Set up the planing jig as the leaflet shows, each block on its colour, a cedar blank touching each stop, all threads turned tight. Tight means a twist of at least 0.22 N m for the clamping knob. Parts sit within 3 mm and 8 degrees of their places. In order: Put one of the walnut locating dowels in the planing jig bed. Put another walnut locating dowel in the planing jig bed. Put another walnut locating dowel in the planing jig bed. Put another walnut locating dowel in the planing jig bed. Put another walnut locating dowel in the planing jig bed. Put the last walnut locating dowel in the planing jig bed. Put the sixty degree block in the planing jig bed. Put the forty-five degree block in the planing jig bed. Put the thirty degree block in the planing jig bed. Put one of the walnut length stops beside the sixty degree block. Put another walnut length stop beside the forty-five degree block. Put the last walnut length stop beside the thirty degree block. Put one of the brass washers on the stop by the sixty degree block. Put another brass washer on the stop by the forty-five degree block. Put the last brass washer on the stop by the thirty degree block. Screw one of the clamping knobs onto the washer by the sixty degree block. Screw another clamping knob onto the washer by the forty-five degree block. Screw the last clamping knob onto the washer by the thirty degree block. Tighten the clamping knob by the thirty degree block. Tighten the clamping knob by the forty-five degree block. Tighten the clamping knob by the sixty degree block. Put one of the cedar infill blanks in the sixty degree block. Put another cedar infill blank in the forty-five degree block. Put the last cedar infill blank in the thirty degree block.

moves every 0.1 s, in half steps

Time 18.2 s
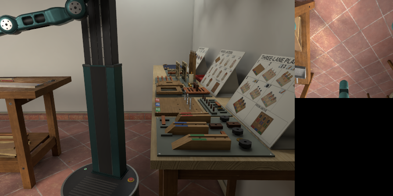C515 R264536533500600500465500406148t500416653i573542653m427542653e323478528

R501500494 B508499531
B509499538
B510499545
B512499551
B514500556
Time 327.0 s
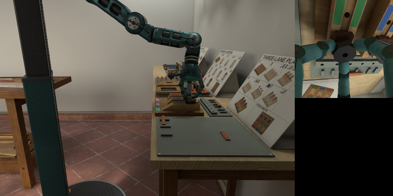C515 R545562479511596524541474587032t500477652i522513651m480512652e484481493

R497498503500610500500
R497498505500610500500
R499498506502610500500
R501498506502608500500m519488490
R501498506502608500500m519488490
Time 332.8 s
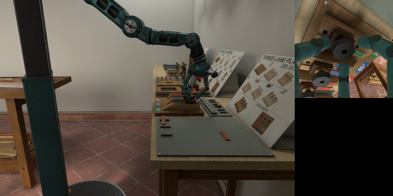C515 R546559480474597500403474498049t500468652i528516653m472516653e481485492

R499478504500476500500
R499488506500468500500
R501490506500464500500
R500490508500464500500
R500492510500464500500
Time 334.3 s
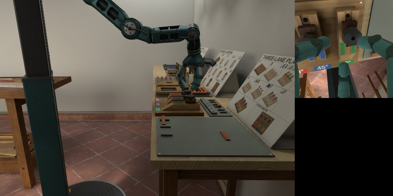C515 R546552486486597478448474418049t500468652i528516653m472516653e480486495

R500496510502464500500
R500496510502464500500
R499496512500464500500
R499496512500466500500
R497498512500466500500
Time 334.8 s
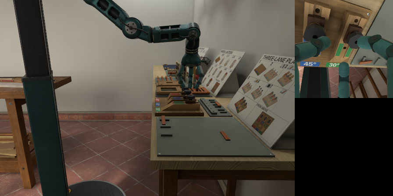C515 R546551489494597475479475406049t500468652i528516653m472516653e481486496

R499498512500464500500
R499498512502464500500
R500498510502464500500
R498498510500464500500
R498498510500466500500
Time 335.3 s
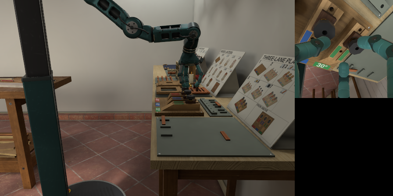C515 R546550492503597475513475404049t500468652i528516653m472516653e481486498

R499498512500466500500
R499498512500464502500
R500500510500464502500
R500500510500466500500
R497500512500464500500
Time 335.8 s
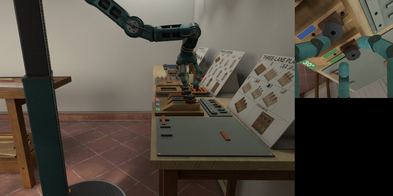C515 R546550496511597478544475414049t500468652i528516653m472516653e482485499

R498502510500464500500
R500502510500466500500
R500502510500466500500
R499502512500464500500
R500504510500464500500
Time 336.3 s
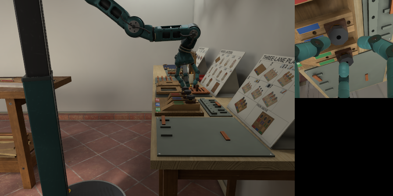C515 R546551499518597483571475434049t500468652i528516653m472516653e482484501

R500506508500464500500
R499508504500464502500
R500506502500474502500
R500502502500488500500
hold
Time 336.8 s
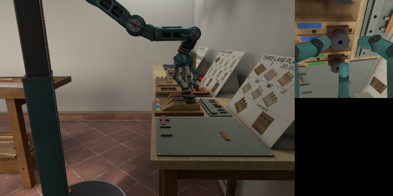C515 R546552500521597488586476454049t500468652i528516653m472516653e483483502

hold
R500500500
R500512500t500502500i497498499m503498499
R500530500t500509498i488493496m512493496
R500538500t500502500i497498499m503498499
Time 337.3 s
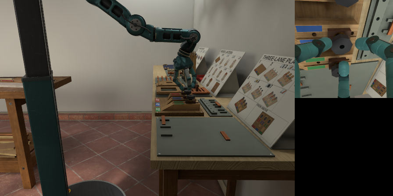C515 R546557500521597488586476454036t500472651i522513651m478513651e484482502

R500534500t500509497i489493496m511493496
R500522498500478500500t500497501i505503502m495503502
R500510498500436500500t500497501m495503502
R498506498500408500500t500495502i506504503m494503503
R500500498500400500500i503502501m497502501
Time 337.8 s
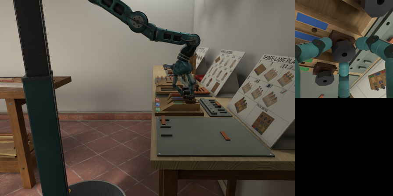C515 R546561500525597500597475502044t500470653i526515653m474515653e487479502

R500500498500422500500t500499500m499500500
R498500500500464500500
hold
hold
hold
Rt500505500i495497500m504497500
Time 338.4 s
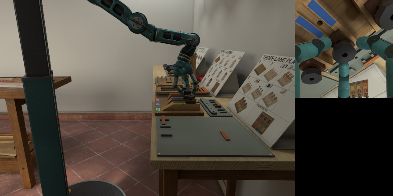C515 R546561500524597507593475526045t500469652i527515653m474515652e486480503

hold
Rt500505500i495497500
Rt500505500i495497500m504497500
Rt500499500i495497500m505497500
Rt500501499i498499499m501499499
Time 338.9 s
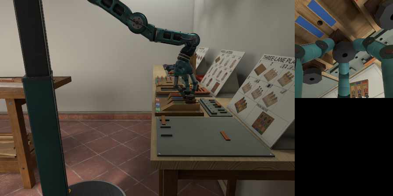C515 R546561500524597507593475526034t500473653i521512654m478513653e486480503

R502500500t500506498i493496497m506496497
Rt500512496i488493494m512493494
Rt500514495i485491492m515491493
Ri485491492
Rt500512495
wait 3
R500498500500524500500
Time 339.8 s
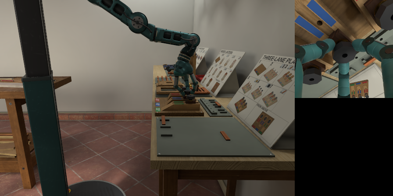C515 R546561500524597507593475526031t500476652i520512652m479512652e486480503

R502498502500568500500
R501498504500600500500
R501498504500610500500
R503498503502610500500
R503498503502608500500
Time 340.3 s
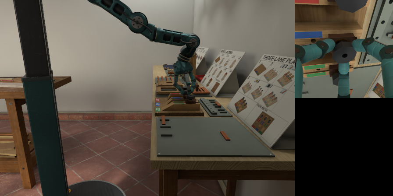C515 R546561500520597486580476446031t500476652i520511652m479512652e486480502

R503498503500608498500
R504498501500610498500
R504498501500610500500
R504498501500610500500
R504498499500610498500
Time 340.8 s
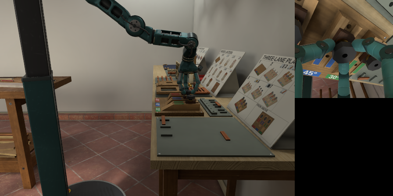C515 R546561500497597475493475403031t500476652i520511652m479512652e483484501

R504498499500608498500
R502498498500608498500
R503498497500610498500
R503498497500604500500
R502498498498592500500
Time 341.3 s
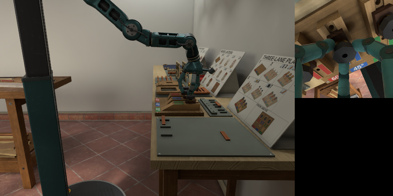C515 R546561500477597490414475456031t500476652i520511652m479512652e480487502

R502498498498564498500
R502498500500528498500
R502498500500508500500
hold
hold
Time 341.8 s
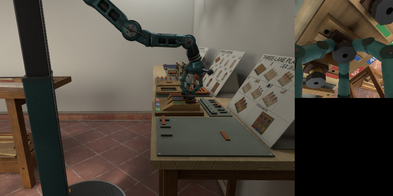C515 R547561500476597496404476484031t500476652i520512652m479512652e479488502

Rt500506498i493495497m507495497
Rt500499500i499500500m501500500
Ri501500500m499500500
Rt500498500i501501500m499501500
Rt500498500i501501500m499501500
R498500502t500497500i502501500m498501500
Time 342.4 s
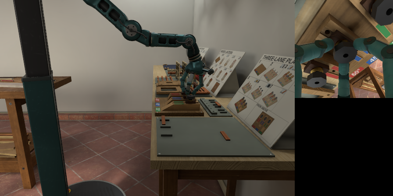C515 R547561500476597496404476484037t500473652i523513653m476514653e479488502

Rt500497500i503502499m497501499
Ri502501499m498501499
Ri503501500
Rt500499500
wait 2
R500500502500474500500
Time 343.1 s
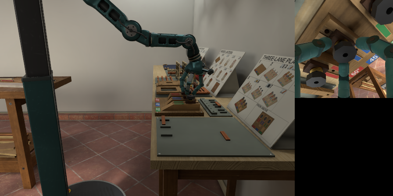C515 R547561500476597496404476484043t500470652i526515653m474515652e479488502

R498500502500430500500
R497500503500400500500
R497500503500392500500
R498500502500390500500
R498498500500390500500
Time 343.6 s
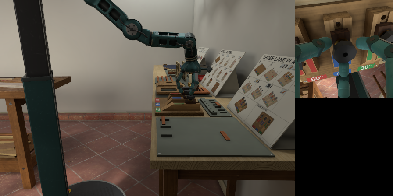C515 R546561500488597478451475416044t500470652i526515653m474515652e480487502

R498500500502392500500
R498500500502392500500
R498498500500390500500
R496500499500390500500
R496500499500390502500
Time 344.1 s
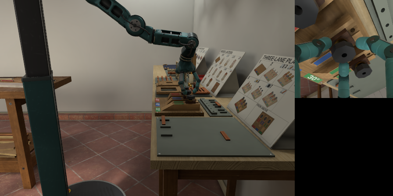C515 R546561500513597479548475416044t500470652i526515653m474515652e484483501

R497500497500392502500
R498498498500392500500
R498498498500390500500
R500498498500390500500
R500500498500392500500
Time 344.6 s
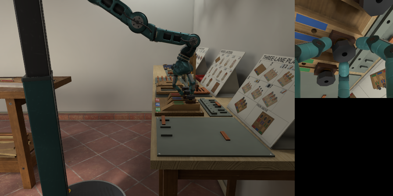C515 R546561500525597500597475499044t500470652i526515653m474515652e486479502

R500500498498390500500
R502500498498390500500
R502500500500390500500
R502500500500392500500
R502500498498392500500
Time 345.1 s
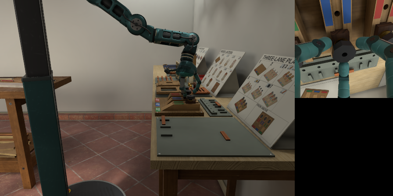C515 R546561500512597522549475583044t500470652i526515653m474515652e484482503

R502500498498390500500
R502502500498390500500
R503500503500390500500
R503500503500392500500
R502500502500392498500
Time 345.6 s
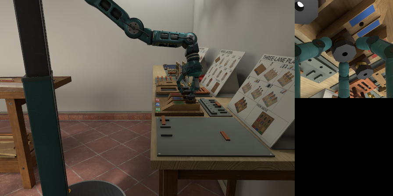C515 R547561500487597521452475584044t500470652i526515653m474515652e481486504

R502500502500392498500
R500500502500390500500
R502500500500416500500
R502500498500460498500
hold
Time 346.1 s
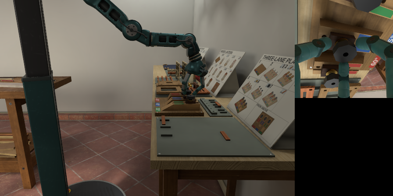C515 R547561500476597506406475524044t500470652i526515653m474515652e479488503

hold
hold
Rt500505500i495497500m503498501
hold
Rt500505500m504498500
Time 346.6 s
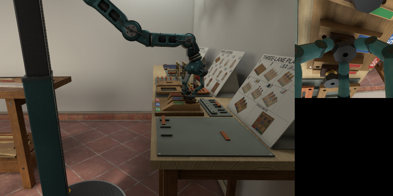C515 R547561500476597506406476524037t500474652i523513653m476514653e479488503

Rt500505500i499500500m505497500
Rt500505500m505497500
Rt500502499i496498498m503498499
Rt500505497i489494496m508496496
Rt500508496i486492494m511494494
hold
Ri488493495
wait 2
R500500500500524500500
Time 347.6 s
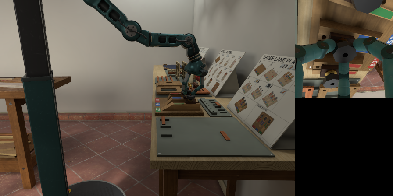C515 R547561500476597506406476524033t500476652i522513652m479512652e479488503

R498500498500570500500
R498500498500600500500
R497500497500608500500t500509497i487492495m511494495
R496500499500610502500t500510496i486491494m513493494
R496500499500610502500t500512495i484491493m515492493
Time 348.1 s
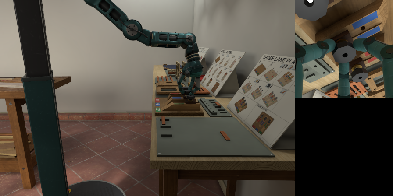C515 R546561500489597522457475587032t500476652i521512653m479512652e480487504

R498500502500610500500
R498498502500610500500
R498498502500610502500
R497500503500610502500
R499500504500610500500
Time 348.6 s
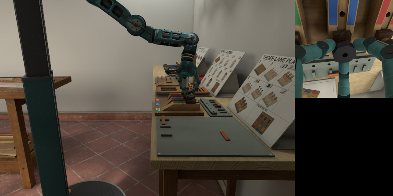C515 R546561500514597520554476580032t500476652i521512652m479512652e484482504

R499498504502610500500
R499498504502608500500
R501500504502608500500
R501500504502610500500
R501498504500610500500
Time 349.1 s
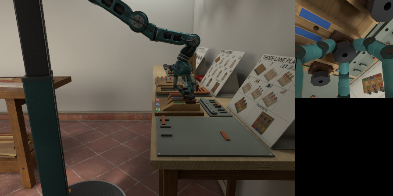C515 R546561500524597498597476494032t500476652i521512652m479512652e487479502

R503500505500610498500
R503500503502610498500
R503498503502610498500
R504500501500610500500
R506500501500610500500i485490493
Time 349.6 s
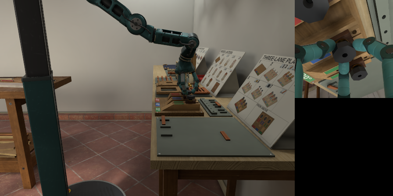C515 R546561500510597477543475413032t500476652i521512652m479512652e485482501

R504498501500610498500i486490493
R504498499500610498500i486490493
R504500499500608498500i486490493
R504500499500608498500i486490493
R503500497500610500500i486490493
